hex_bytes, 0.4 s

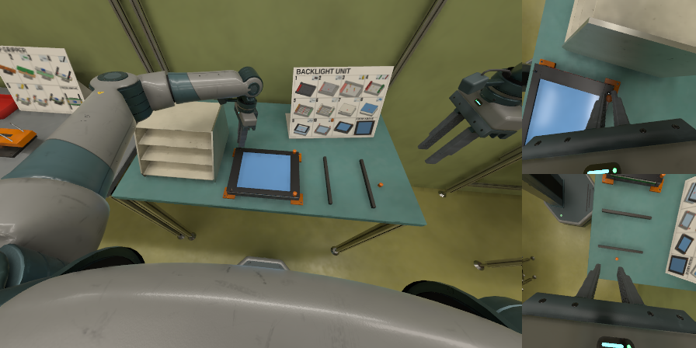R 457 368 305, 0 100 0, 10 0 100, 40. L -88 559 519, -20 98 -7, -33 0 95, 14. Base. Head 6 57. Camera 636, 0 84 54, 100 0 0

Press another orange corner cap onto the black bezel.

800800800800800800B018467FA863800800800EFE800800800800800
